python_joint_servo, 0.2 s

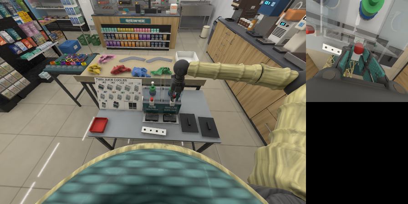R joints 96 48 81 121 -88 -84 74, 622 -137 282, 0 1 -100, -3 -100 -1, 24. Torso joints 695. Base. Head 1 50. Camera 127 1 819, 64 2 -77, 3 -100 0
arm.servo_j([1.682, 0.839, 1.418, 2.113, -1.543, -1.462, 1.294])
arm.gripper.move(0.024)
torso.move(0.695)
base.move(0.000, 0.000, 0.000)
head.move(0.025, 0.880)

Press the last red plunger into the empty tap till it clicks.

arm.servo_j([1.676, 0.836, 1.408, 2.112, -1.554, -1.452, 1.295])
arm.gripper.move(0.014)
